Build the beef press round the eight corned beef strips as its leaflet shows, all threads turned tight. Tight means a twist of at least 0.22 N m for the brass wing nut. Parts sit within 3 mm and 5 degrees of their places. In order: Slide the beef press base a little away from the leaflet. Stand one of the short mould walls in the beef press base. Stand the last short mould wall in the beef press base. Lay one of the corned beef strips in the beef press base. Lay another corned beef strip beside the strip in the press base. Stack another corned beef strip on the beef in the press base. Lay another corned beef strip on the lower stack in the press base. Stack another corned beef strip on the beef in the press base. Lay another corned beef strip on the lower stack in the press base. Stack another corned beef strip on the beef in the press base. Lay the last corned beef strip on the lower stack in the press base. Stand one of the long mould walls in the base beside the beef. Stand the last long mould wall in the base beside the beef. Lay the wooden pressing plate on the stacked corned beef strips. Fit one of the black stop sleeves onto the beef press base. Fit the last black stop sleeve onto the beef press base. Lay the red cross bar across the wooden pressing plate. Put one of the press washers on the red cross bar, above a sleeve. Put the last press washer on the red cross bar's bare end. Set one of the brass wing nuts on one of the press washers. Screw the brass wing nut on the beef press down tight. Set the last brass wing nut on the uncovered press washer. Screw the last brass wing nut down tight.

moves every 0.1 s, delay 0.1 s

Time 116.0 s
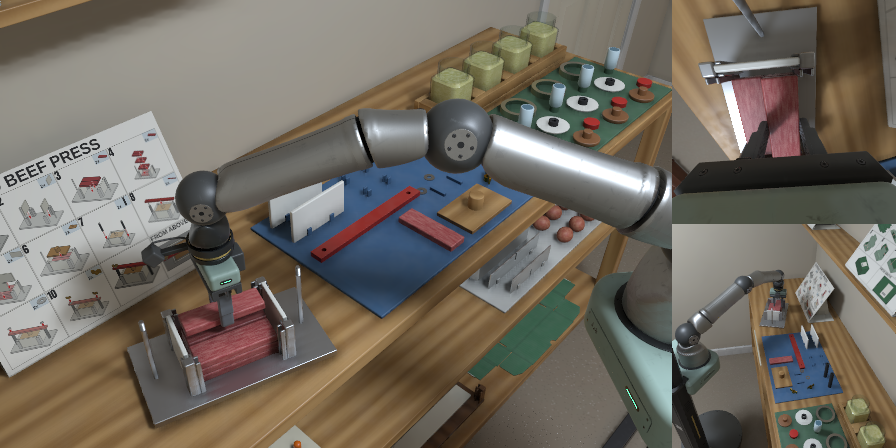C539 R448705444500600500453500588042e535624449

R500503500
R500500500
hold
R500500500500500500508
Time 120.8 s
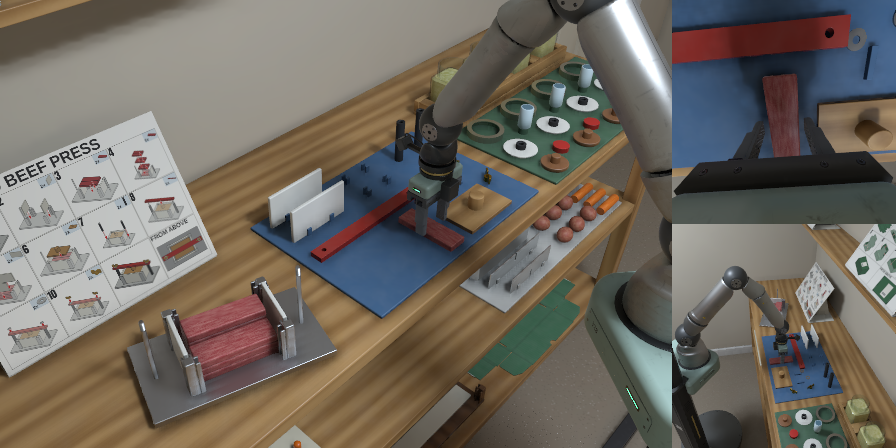C539 R541718517500600500569499573055e580585483

hold
R500500500500500500486
hold
hold
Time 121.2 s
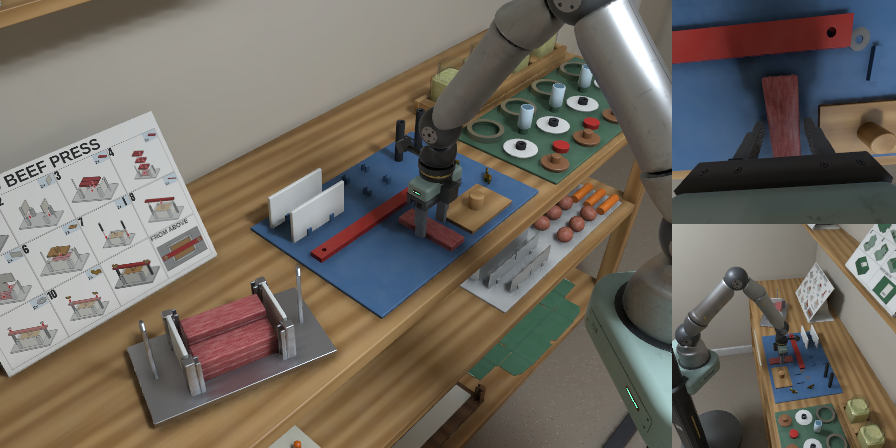C539 R541719517500600501569499573046e579586483

hold
hold
hold
R500492500
R499482500
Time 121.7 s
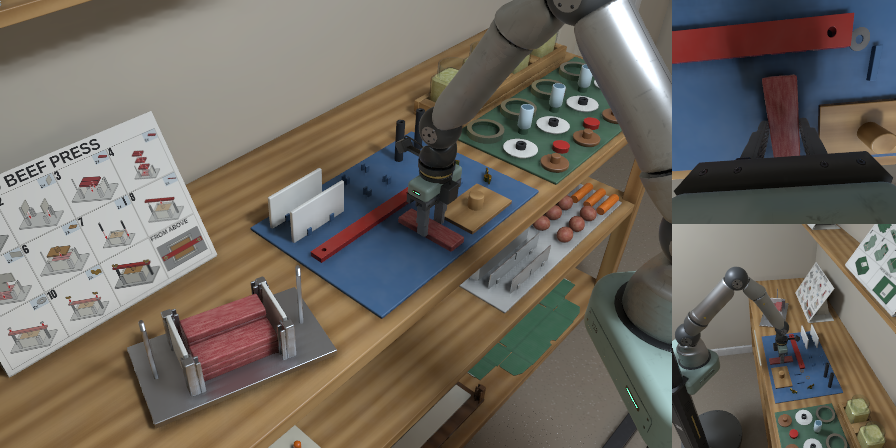C539 R541719517500600500569499573042e579586483

R496469497500497500500
R491461492500494500500
R480464481501491499500
R470472471501488499500
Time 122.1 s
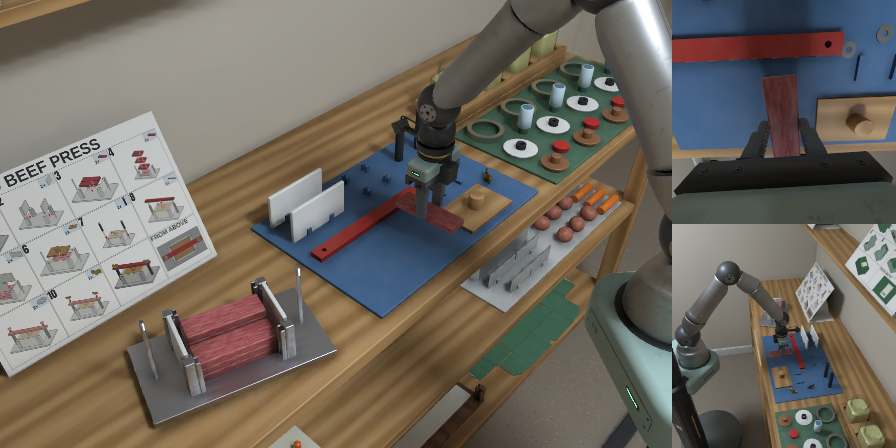C539 R538705514500600501564499577042e584580477

R464478466500486499500
R463482466500486499500
R462484465501487499500
R462485464501487500500
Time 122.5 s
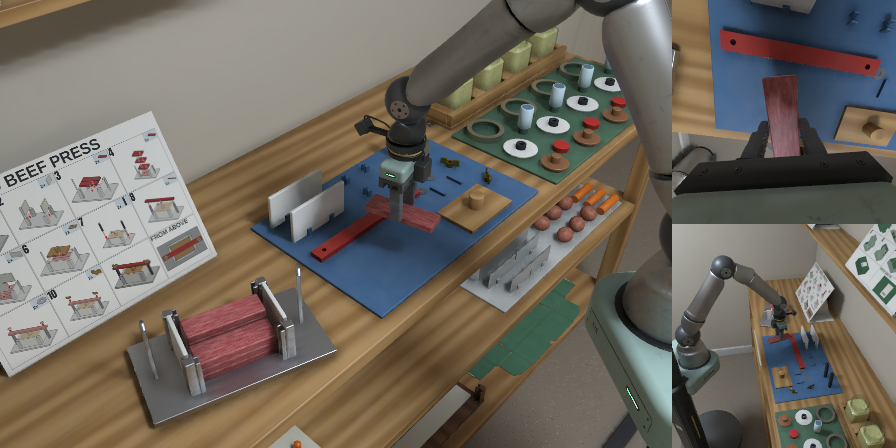C539 R522696499502600502547497588042e582577468

R462485464501486500500
R462486465501486500500
R461486465501487500500
R462485465501487500500e485507493
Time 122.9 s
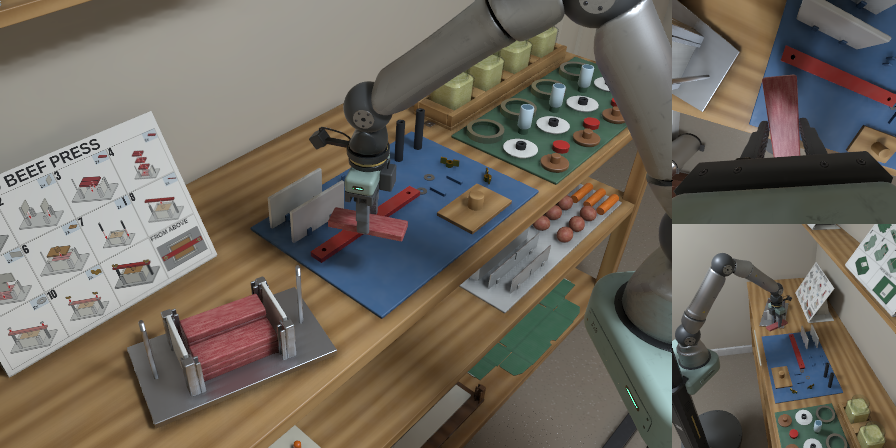C539 R506689483501600504528496596042e577577462

R462485465500487500500
R462485465500486500500
R461485464501486500500
R461486464501487500500
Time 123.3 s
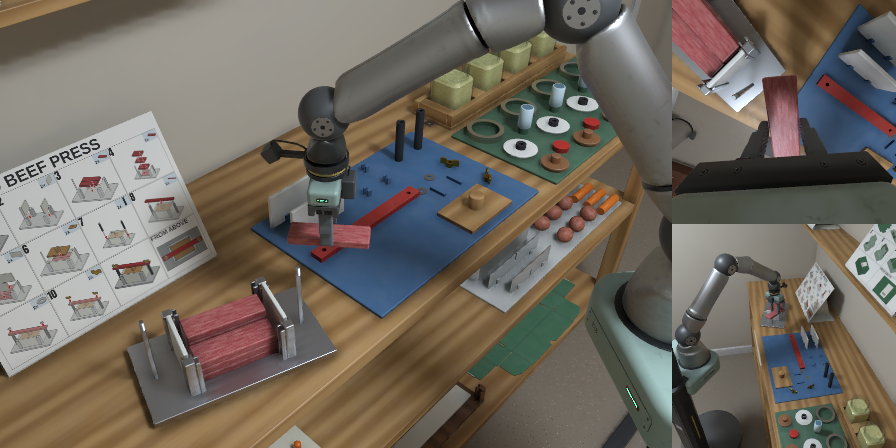C539 R489682467501600505507495600042e569581458

R462486465501487500500
R462486465501486500500
R461487464501486501500
R461492464501487501500
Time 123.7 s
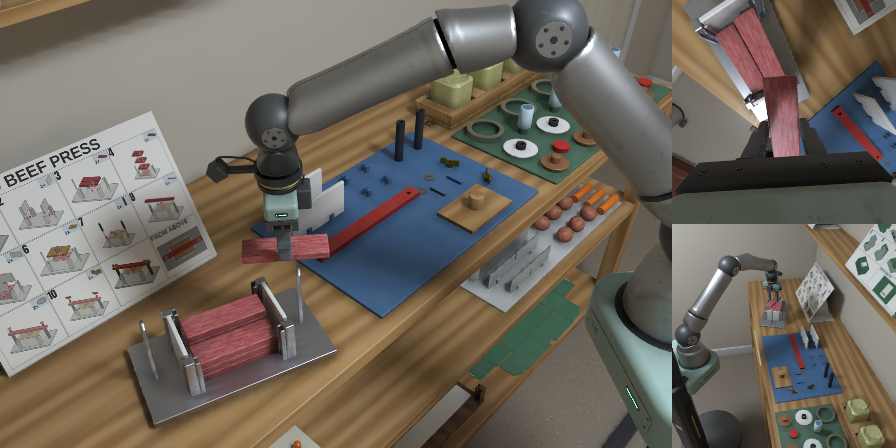C539 R472676451500600507486493599042e559588452

R462503465501487501500
R465517468501486500500
R474533476501486500500
R483543484501487501500
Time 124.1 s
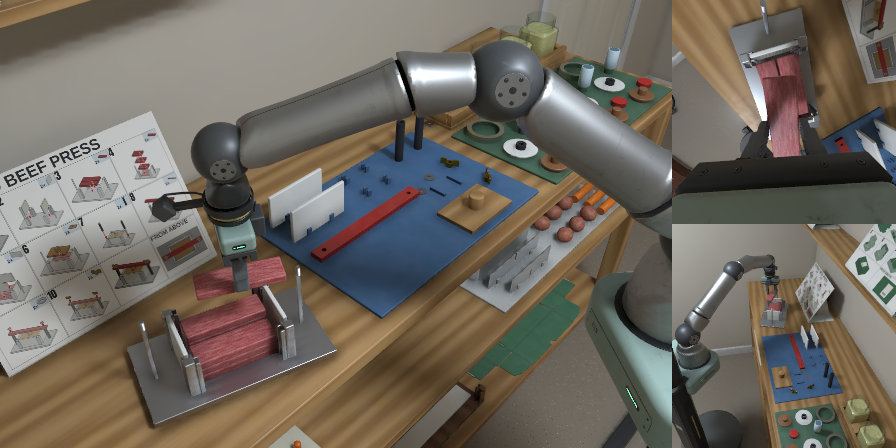C539 R457680436498600508466492594042e547601445

R491540493501490501500
R497531498500493501500
R500517500500496501500
R500505500
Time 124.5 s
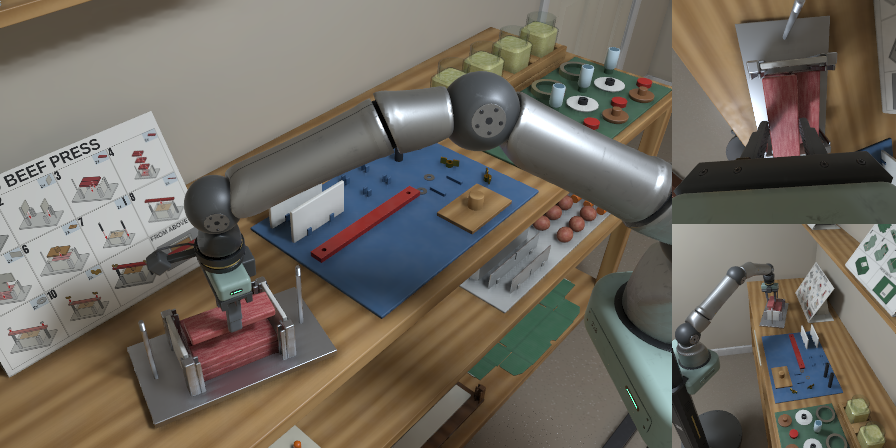C539 R453696433496600509454491588042e541610442

hold
hold
hold
R500510500
R501520500500499500500
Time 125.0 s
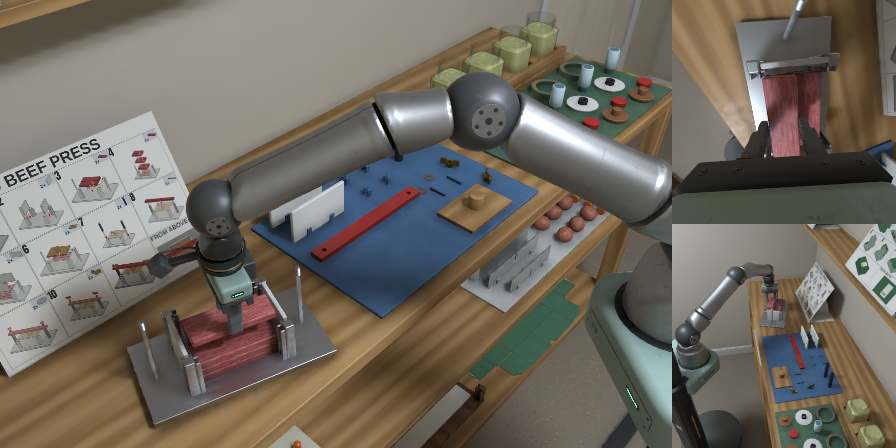C539 R453696433496600509453490588042e541610443

R501523500
R500518500
R500510500
hold
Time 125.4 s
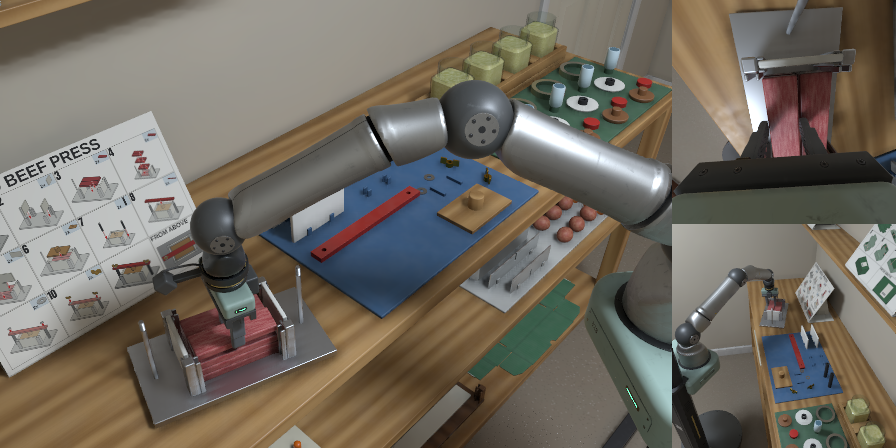C539 R453705433496600509452490587042e539614443

hold
R500500500500500500507
hold
hold
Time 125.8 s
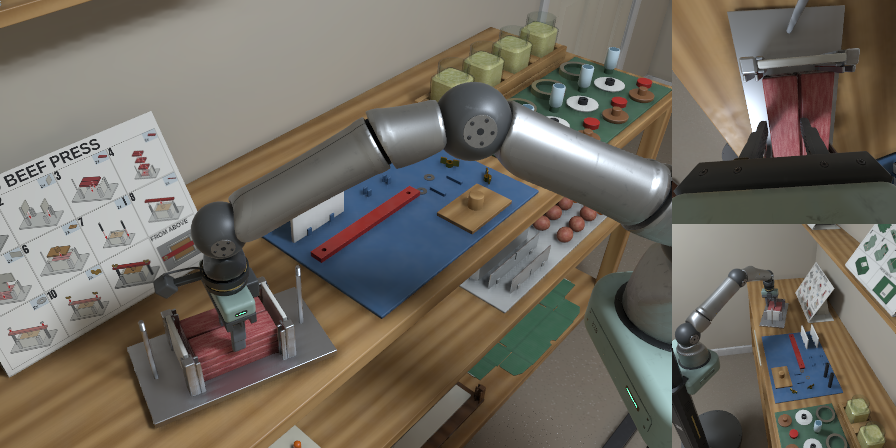C539 R453706433496600509452490587049e539614443

hold
R501491502499500500484
R502482506499499500500
R507478520499497501500
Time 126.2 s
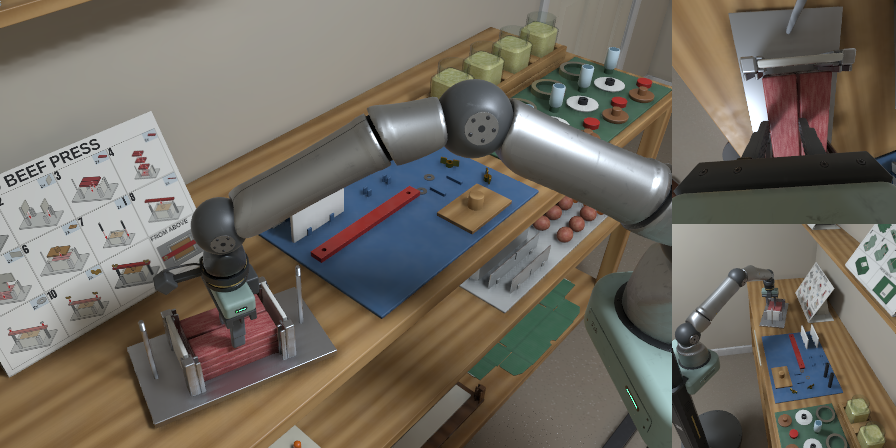C539 R454703434496600508452491587033e539613443

R512481534498496501500e516480527
R516487544498496500500e517482532
R517493546498495500500
R517497546498495500500
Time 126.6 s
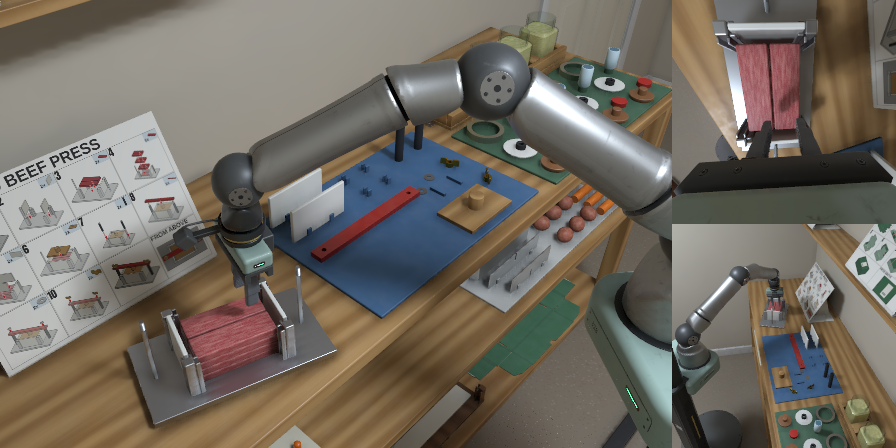C539 R459696449494600505447492585033e545605453

R517499547498495500500
R517500547498495500500
R517499547498496500500
R517498547498496500500
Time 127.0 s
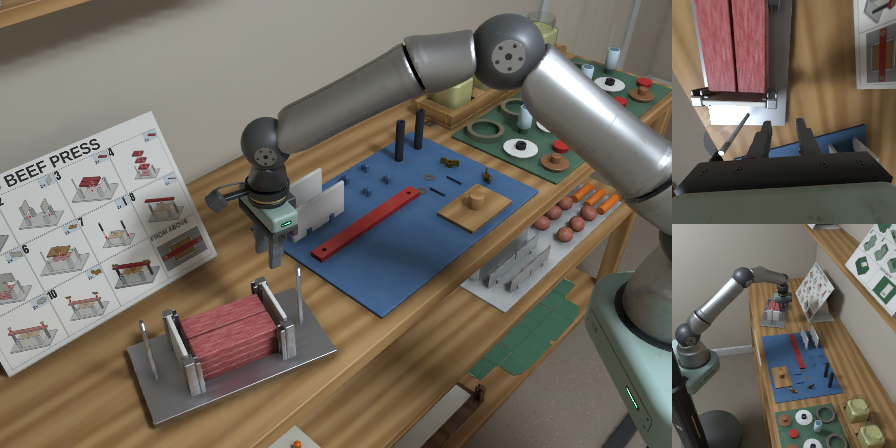C539 R466696470494600502441495580033e552601466

R517499547498495500500
R517499547498495500500
R518500547498495500500
R517499547499495500500
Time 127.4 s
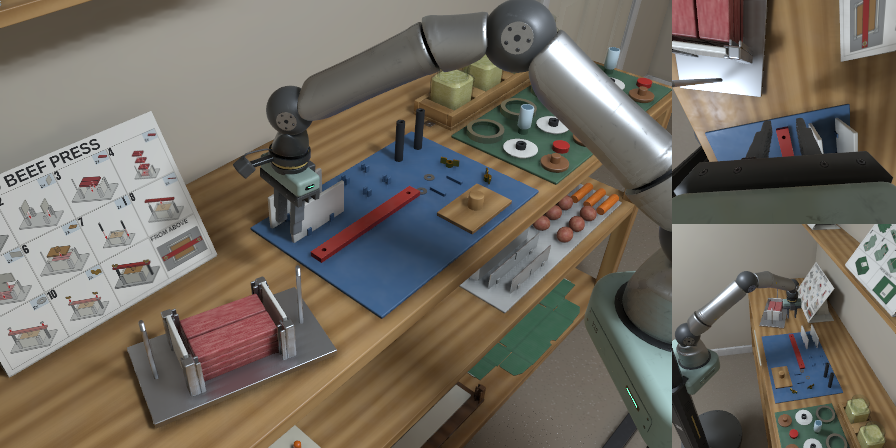C539 R473695491493600498435497576033e558600477

R517499547499496500500
R517500546498496500500
R517499545498496500500e513511525
R514499537498496500500
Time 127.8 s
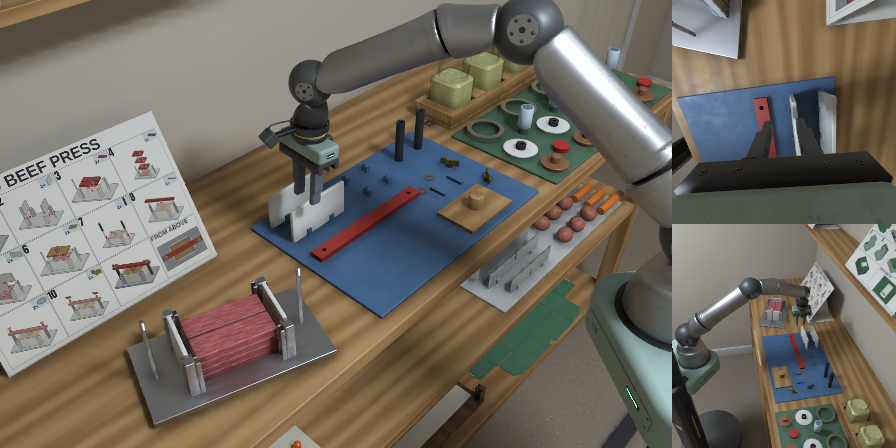C539 R481695512494600495430499571033e564603488

R510500526499497500500
R504500513
R502500504
hold
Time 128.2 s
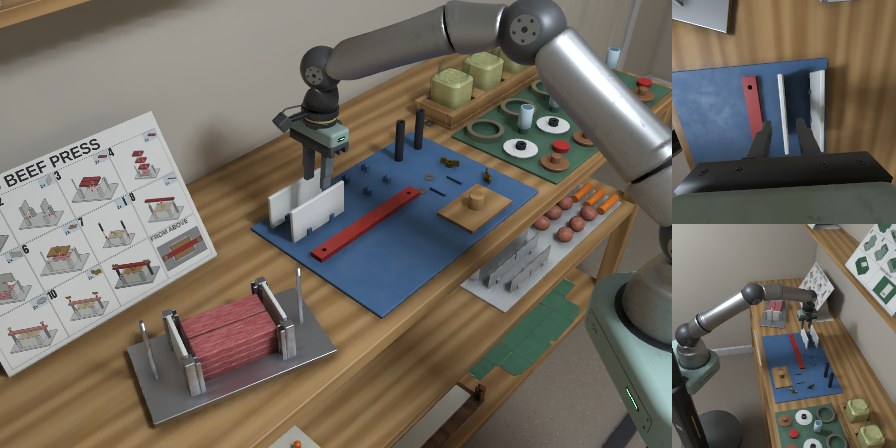C539 R484695521494600493427500569033e567606494

R500500500
hold
hold
R500506499
R500514498
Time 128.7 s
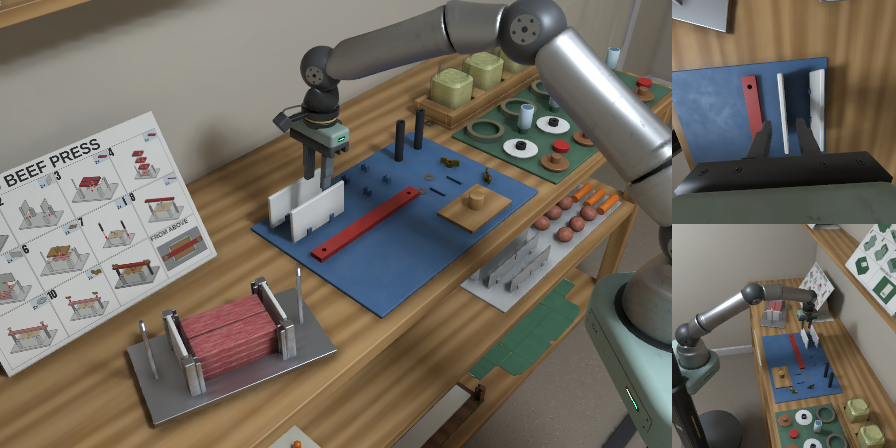C539 R484695521494600494428500569033e567606494

R500521498500500499500
R500523499
R500519500
R500513500
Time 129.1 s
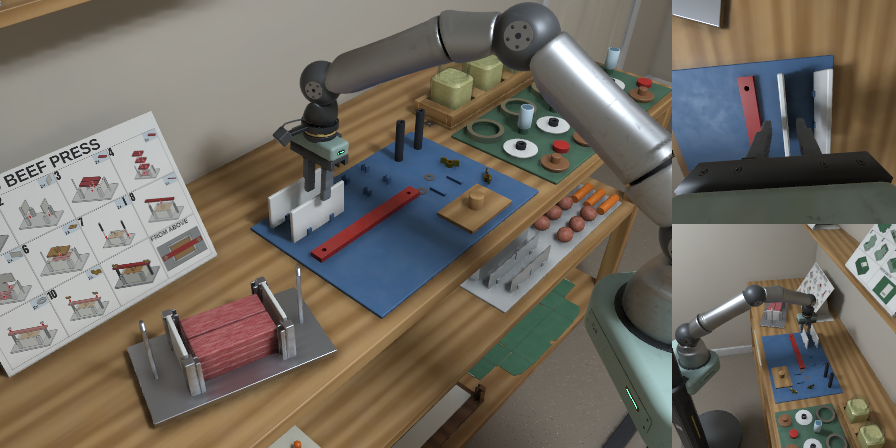C539 R484703521495600494428500569033e566609495

R500506500
hold
hold
R500500500500500500466
hold
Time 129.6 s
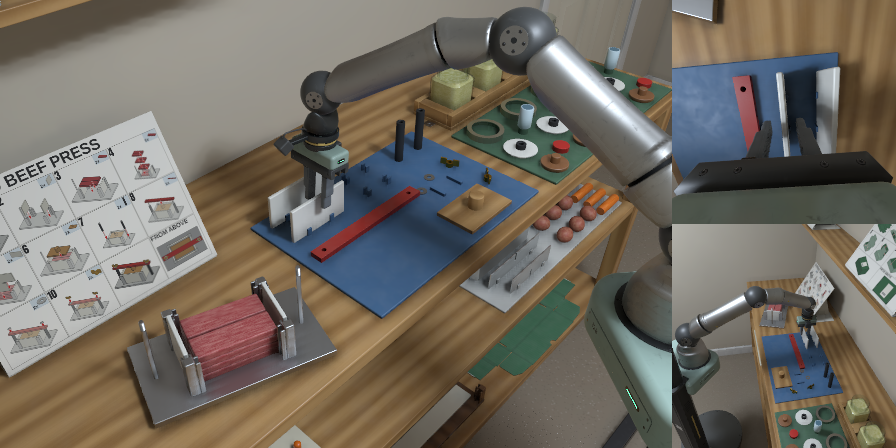C539 R484706521495600494428500569033e565611496

hold
hold
hold
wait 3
R500491500
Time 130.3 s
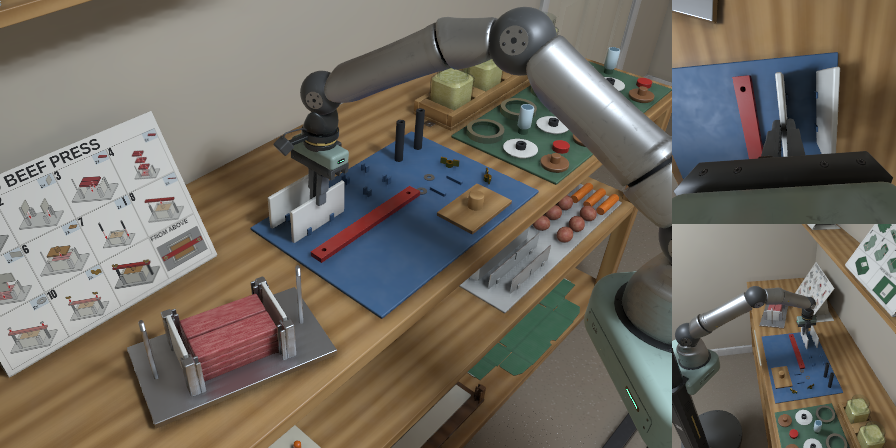C539 R484706521495600494428500569007e565611496

R500481499
R498469495500501500500
R494461490500503500500
R485464476500504500500
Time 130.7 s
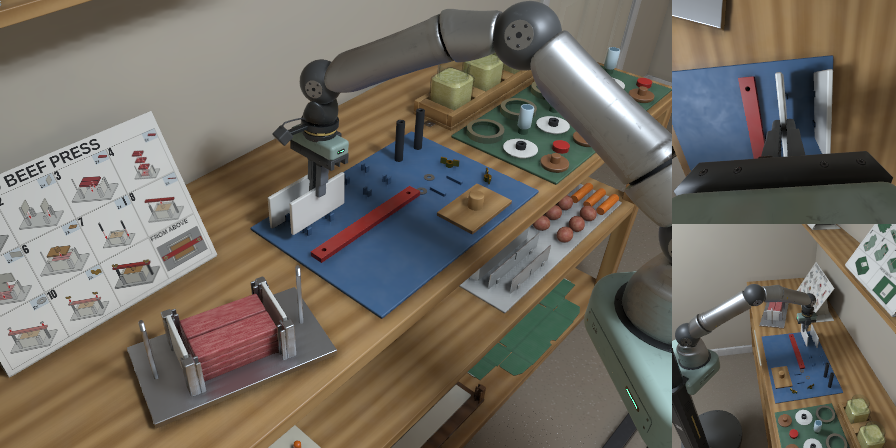C539 R484699520494600494428500569007e566607494

R478474463500505500500
R473484456500506500500
R472490454500506500500
R472494453500506500500
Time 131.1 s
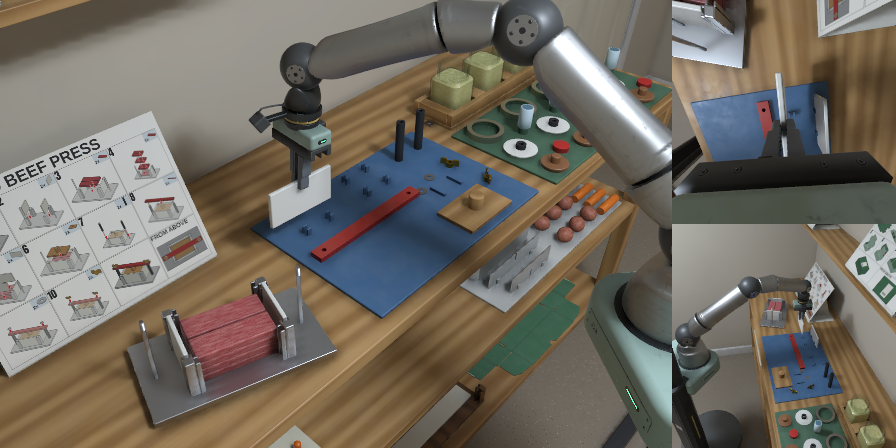C539 R475686505494600494434500575007e562602485

R472496452500506500500
R472498452500506500500
R472498453500505500500
R472498453500505500500e480513478
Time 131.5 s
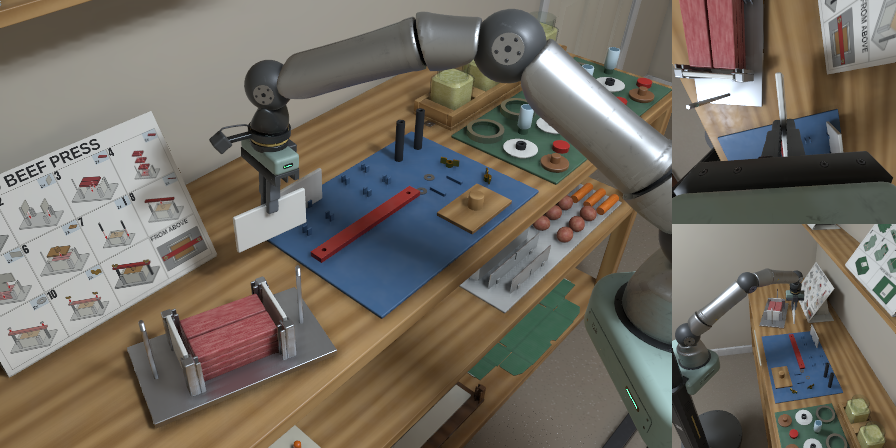C539 R463684484494600495441500581007e554604474

R472498453500506500500
R472498453500506501500
R473498454500506501500
R478498462500505500500
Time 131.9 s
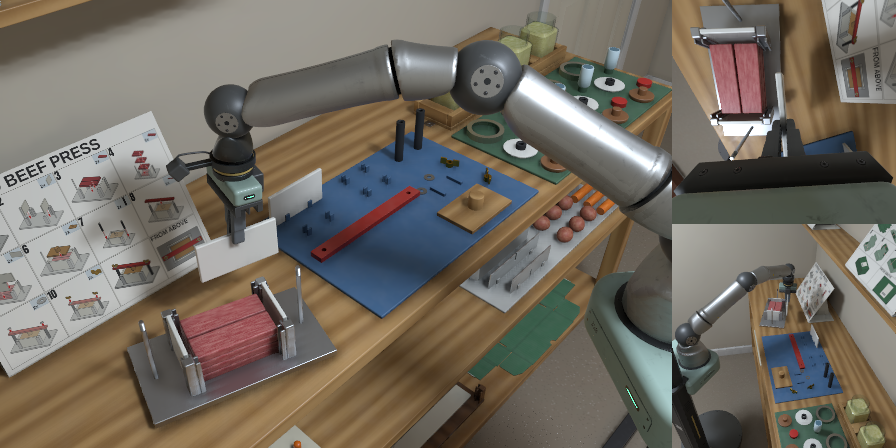C539 R451684463493600496448500585007e545611462

R483499473500503500500
R491499486
hold
hold
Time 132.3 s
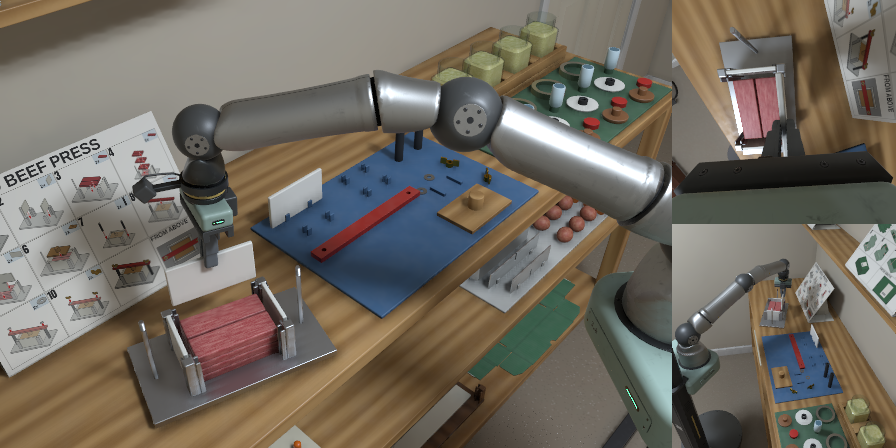C539 R444683451493600496452500588007e539618453

R500500500
hold
hold
R499504500500501500500
R499508500
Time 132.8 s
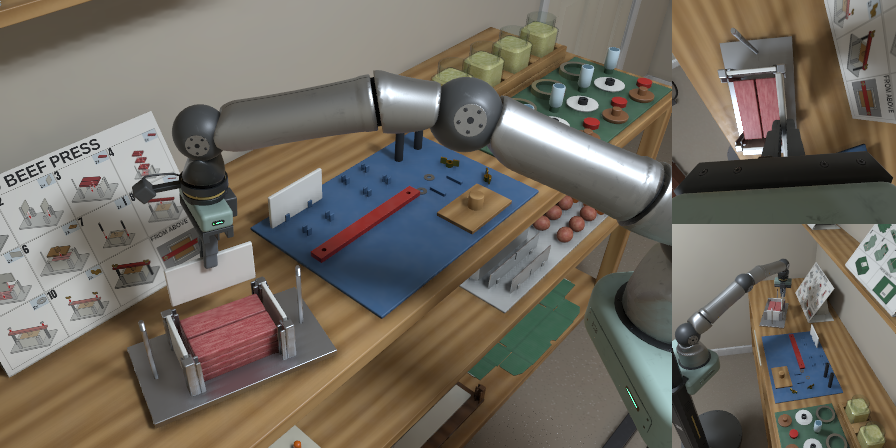C539 R444683451493600496452500588007e539618453

R499511500
R500510500
R500506500
hold
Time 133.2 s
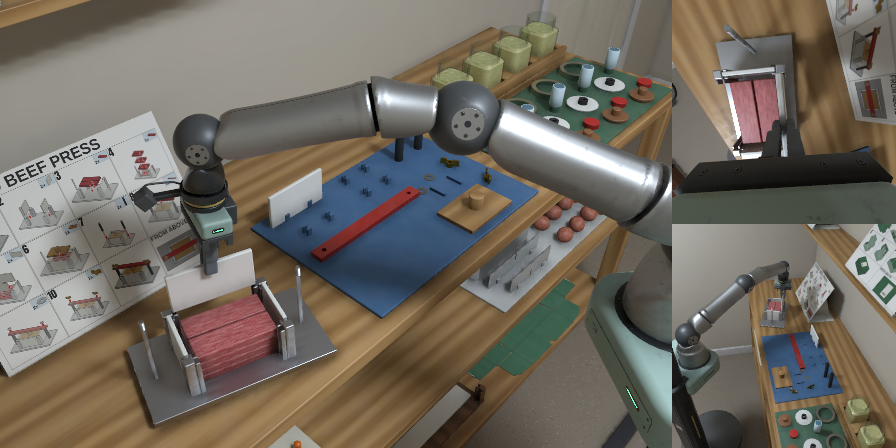C539 R444687451493600496453500588007e538619454

hold
R500509500
R500521500
R500531500
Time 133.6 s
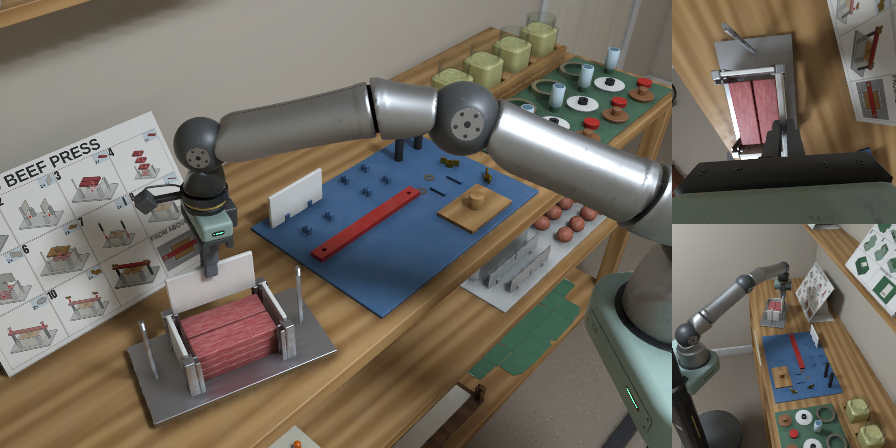C539 R444689451493600496453500588007e538620454

R500533500
R500527500
R500518500
R501508501
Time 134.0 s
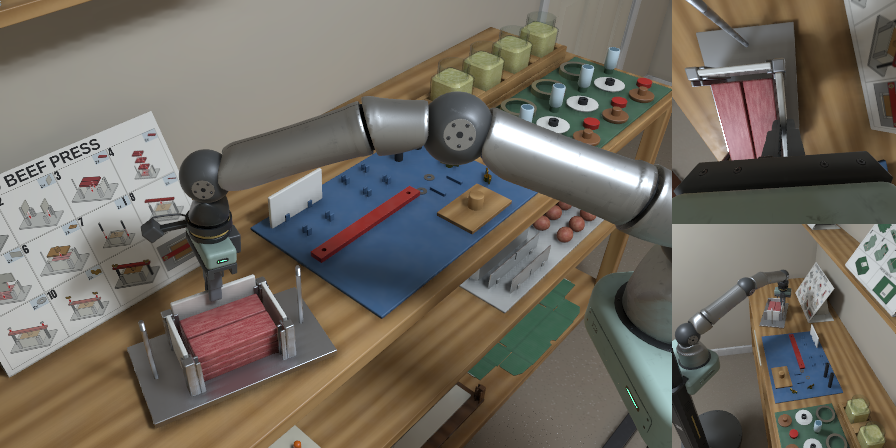C539 R444702451493600496453500588007e536624455

hold
R500500500
hold
R500500500500500500510
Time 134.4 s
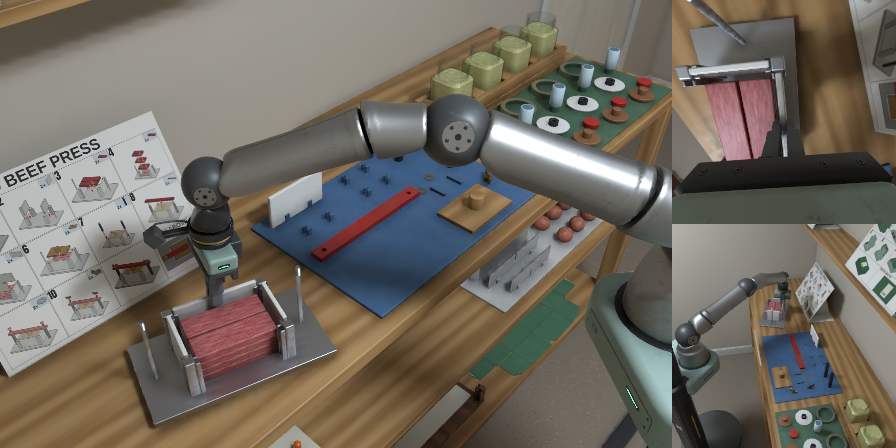C539 R444704451493600496453500588007e536625455

R500500500500500500509
hold
hold
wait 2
R500492500
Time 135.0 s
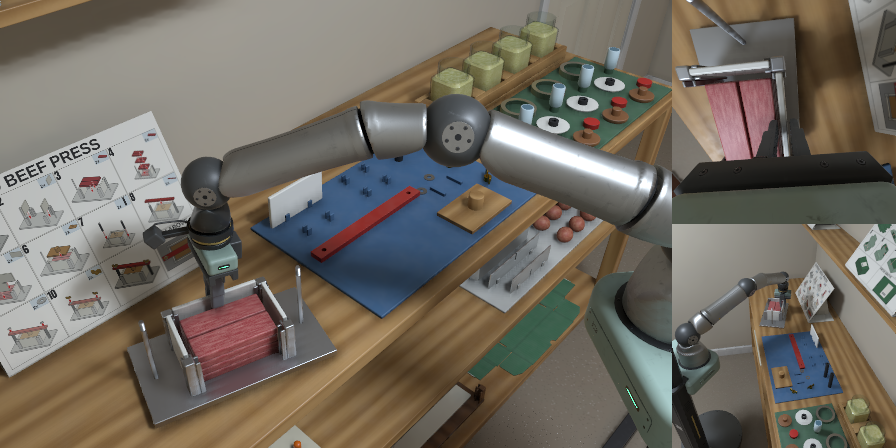C539 R444704451493600496453500588016e536625455

R501483502500500500518
R505476513500498499500
R510474527500496499500
R514482540501495499500
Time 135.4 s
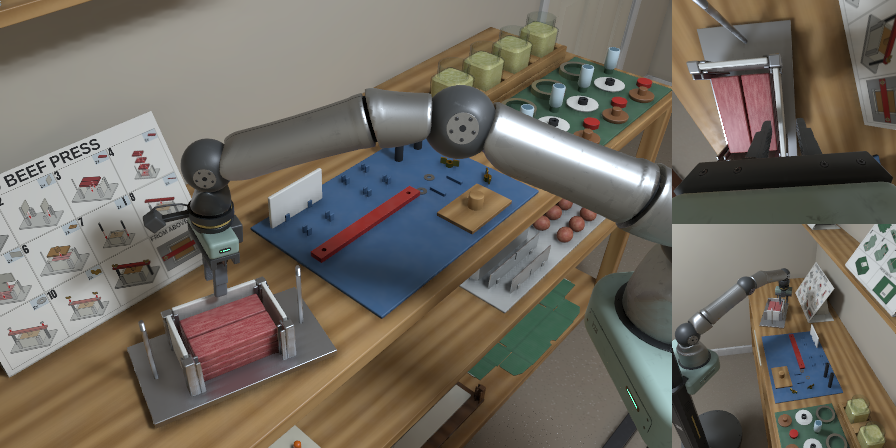C539 R445697455494600496451500587034e537622456

R518491547501494499500
R519498551501494498500
R519500552501495498500
R519502551501495499500
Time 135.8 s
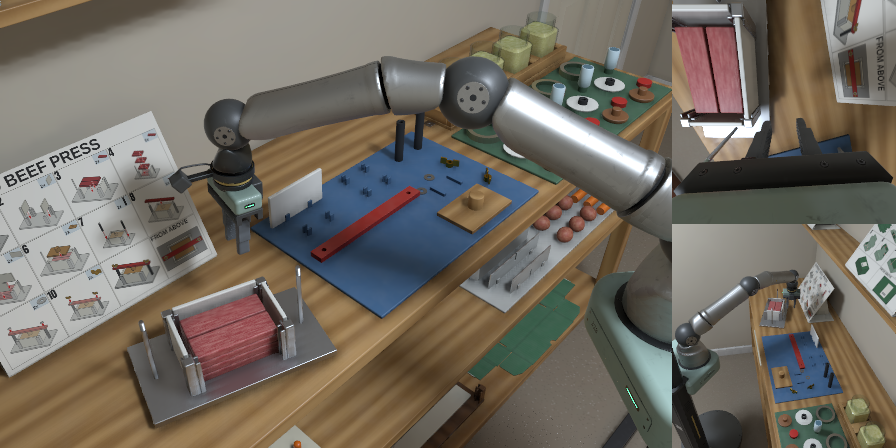C539 R453693476496600497444500583034e543616466

R519502552500494499500e512502528
R519501552501494499500e511504527
R518502551501495499500
R519502550501495498500
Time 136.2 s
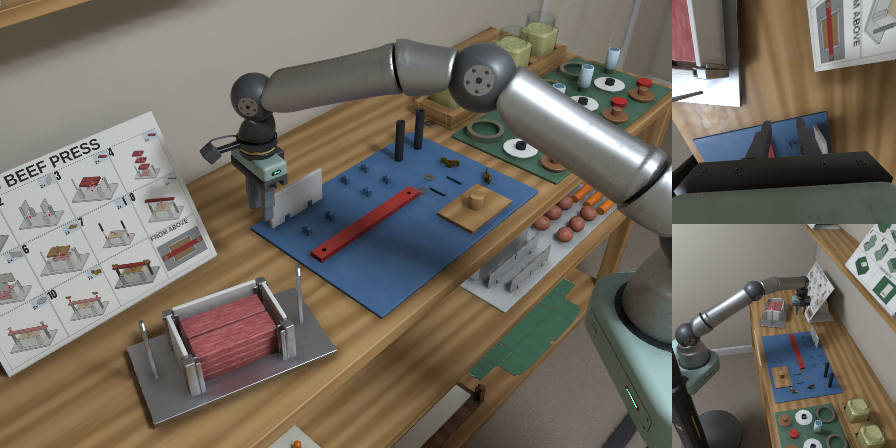C539 R461694499497600498437500578034e548617478

R519502552501494498500
R518502552501494499500
R518502549501495499500
R515501541501496499500
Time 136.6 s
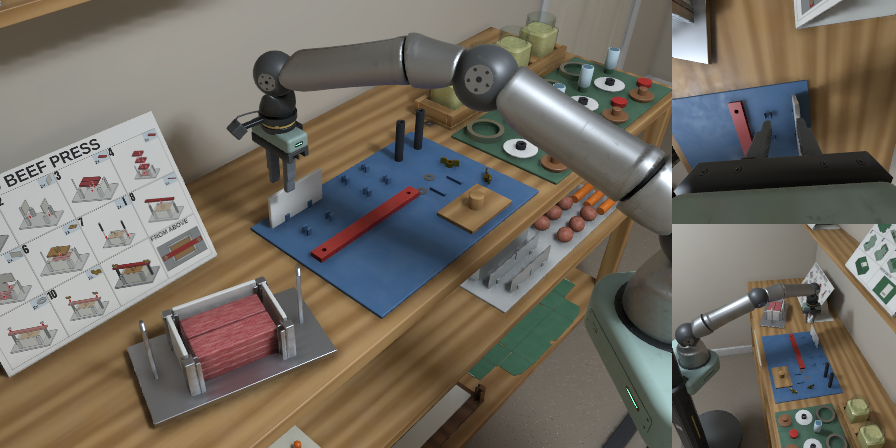C539 R469694521500600499431501572034e551621487

R511501530501497500500
R506501516501498500500
hold
hold
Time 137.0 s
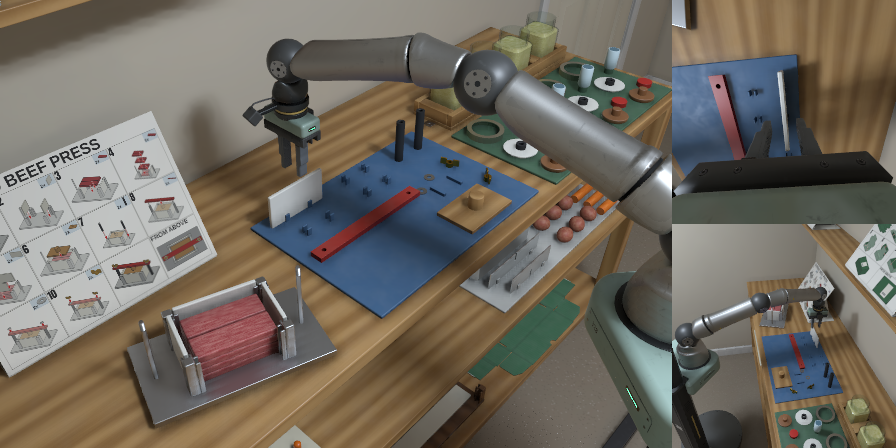C539 R473695532500600500428500569034e553626492

hold
hold
R500506500
R500514500
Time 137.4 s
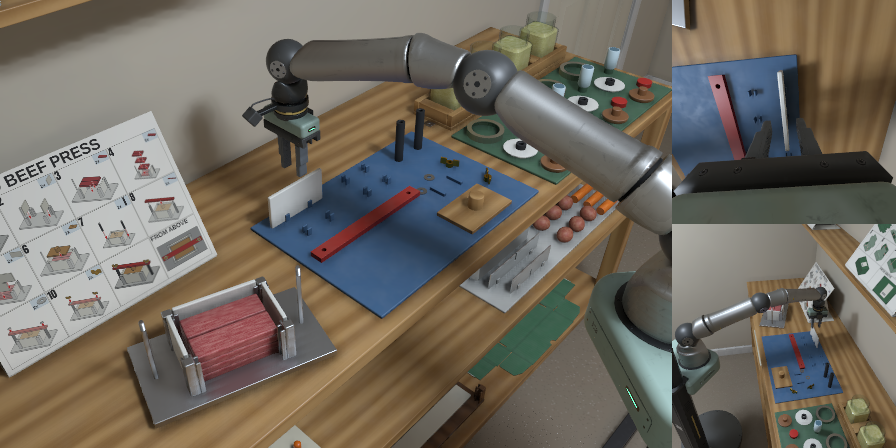C539 R472695532500600500428500569034e553626492

R500521500
R500523500
R500519500
R500512500
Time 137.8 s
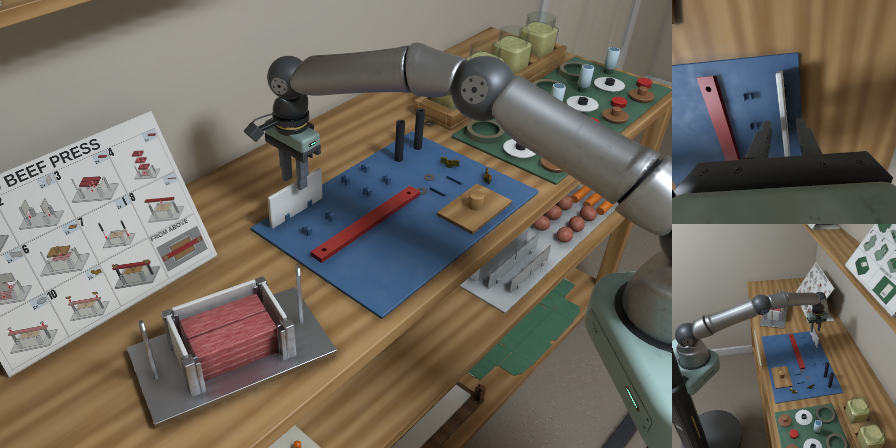C539 R472704532500600500428500569034e552629492

R500505500
hold
hold
R500500500500500500466
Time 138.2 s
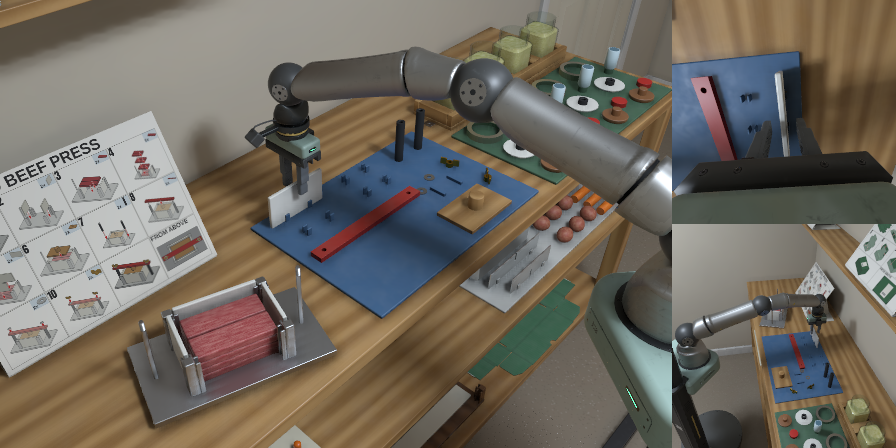C539 R472706532500600500428500569034e552630493

hold
hold
hold
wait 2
R500493500
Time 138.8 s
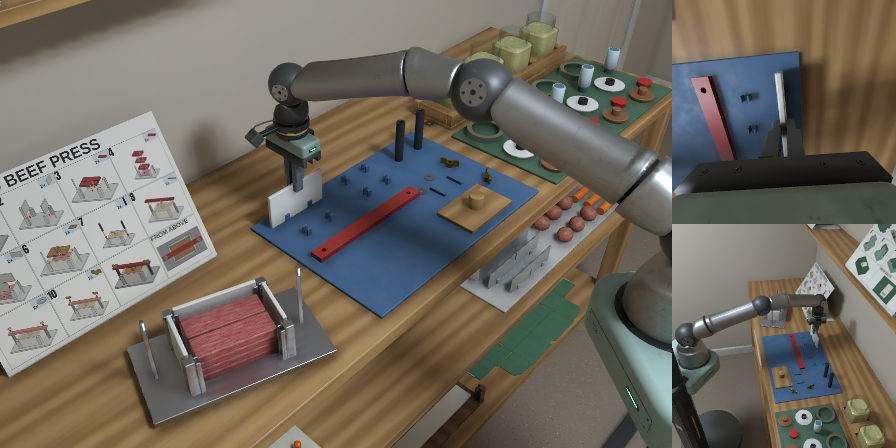C539 R472706532500600500428500569007e552630493

R500483499
R499471496
R498464490500502500500
R496467475500503500500
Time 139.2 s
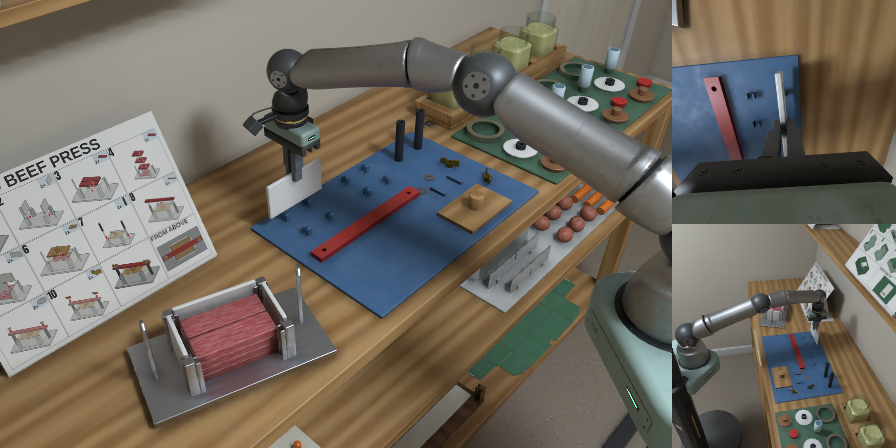C539 R472697531500600500428500570007e552627492

R494475460500504500500
R493484452500504500500e503471483
R492489450500504500500e502477483
R492492450500504499500
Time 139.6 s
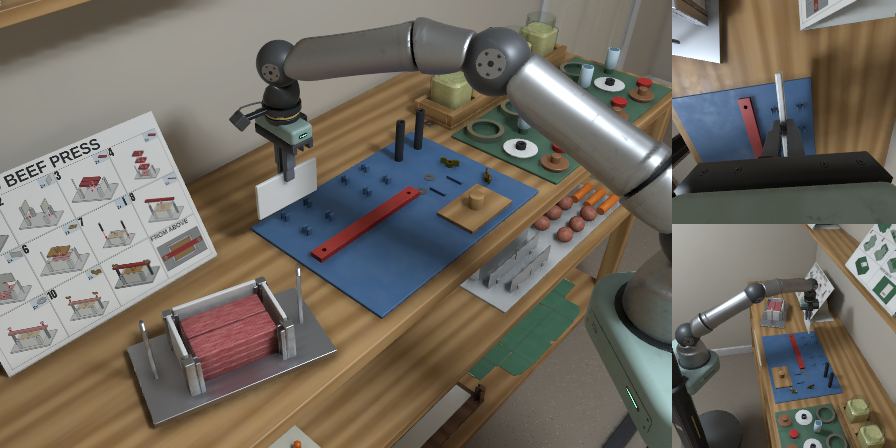C539 R470687513500600500432500574007e554614485

R492492448500504499500
R492493449500504500500
R492493450499504500500
R492493449499504500500
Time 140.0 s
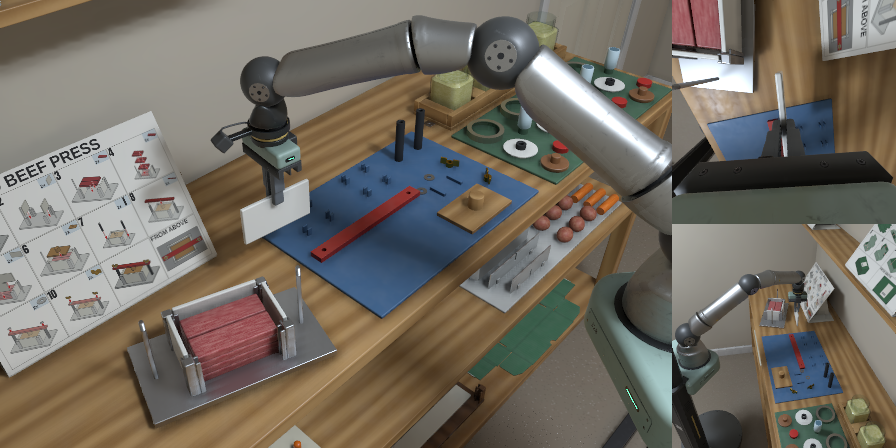C539 R466684491500600501437500578007e553606476

R492493449500504500500
R492492449500504500500
R492493450500504500500
R492493450500504500500
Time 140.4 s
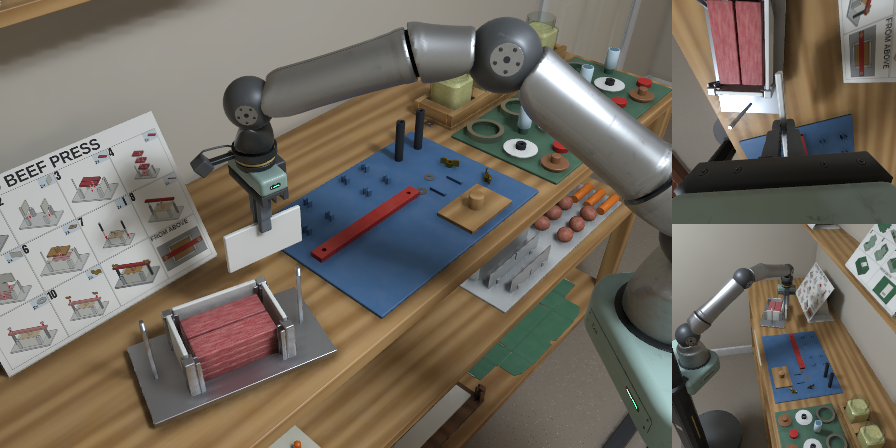C539 R463681468500600500442500582007e551602466

R492493449499504500500
R492493449499504500500
R492495449500504500500
R492499449500504500500e491505477
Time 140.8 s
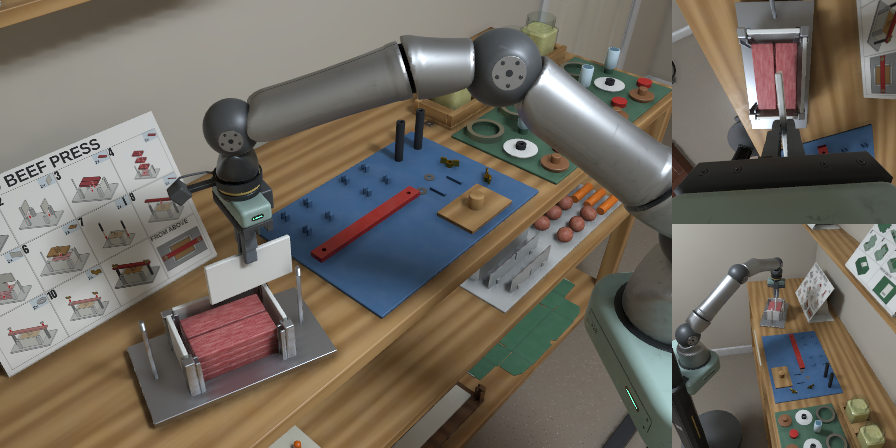C539 R460678446500600500448500585007e549601455

R492504452500504500500e490508479
R494510465500503500500e492509484
R497515479500502500500
R499511492
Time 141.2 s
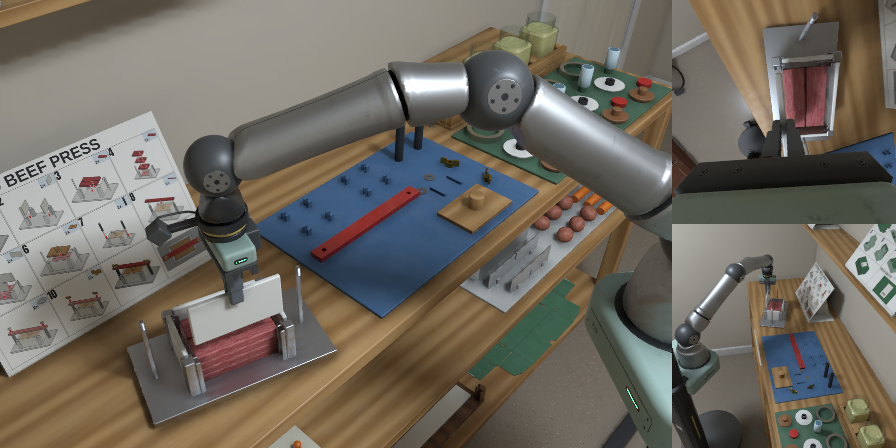C539 R457681427501600500452500588007e545604445

R500503498
hold
hold
R500500500500501500500
hold
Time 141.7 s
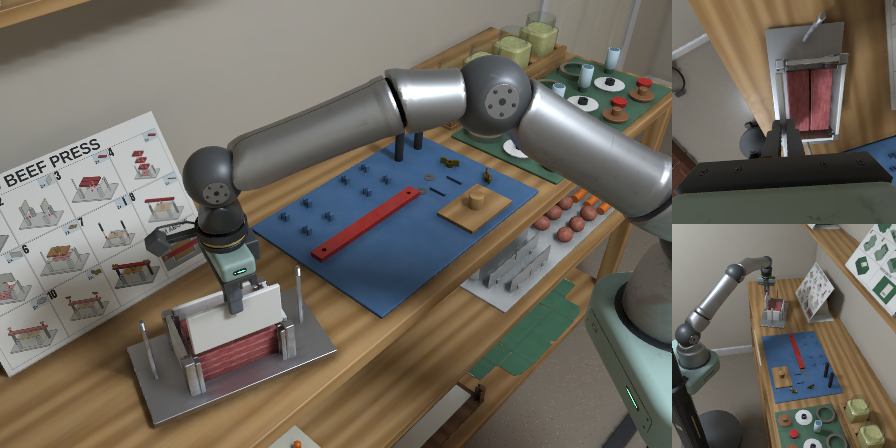C539 R457683426501600500453500588007e544606444

hold
R499504500
R499509500500499501500
R500511499
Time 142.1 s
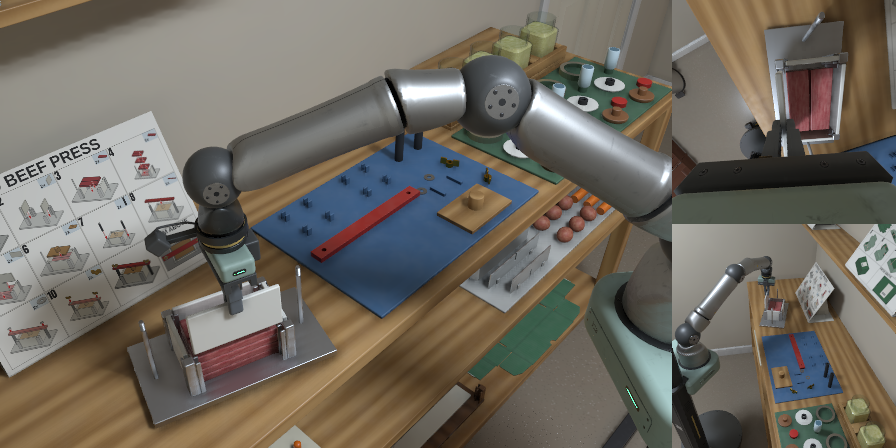C539 R457684426501600500453500588007e544606444

R501509500
R500506500
hold
hold
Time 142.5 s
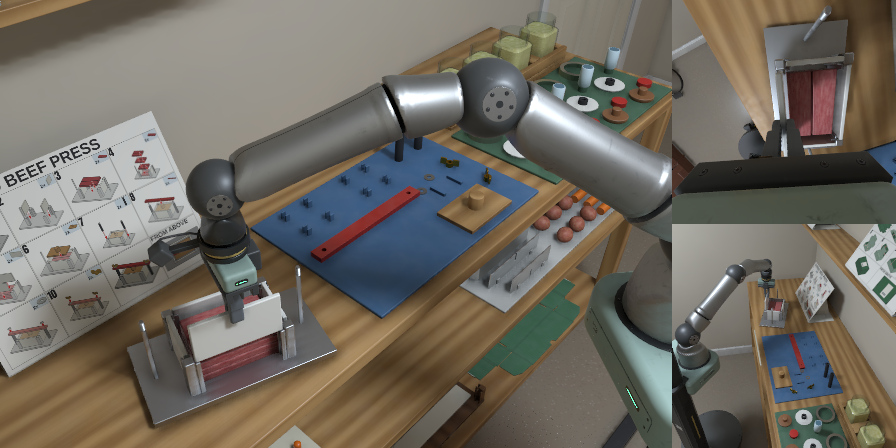C539 R457688426500600500453500588007e543607444

hold
R500509500
R500520500
R500530500
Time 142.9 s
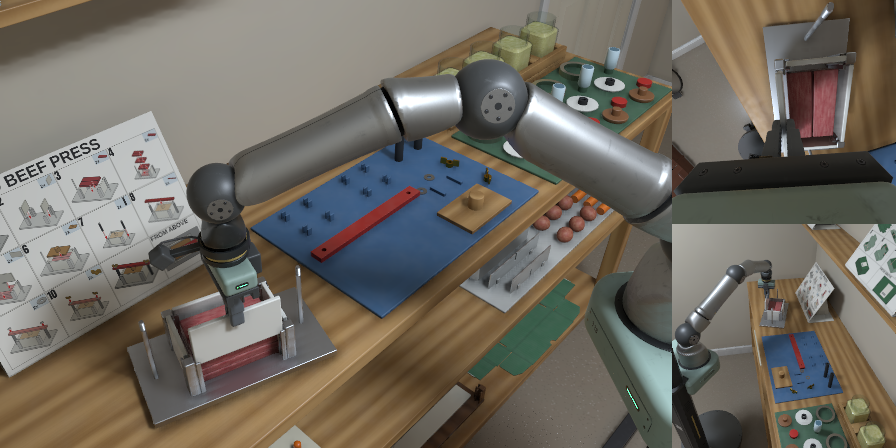C539 R457691426500600500453500588007e543607444

R500533500
R500528500
R500518500
R500508500
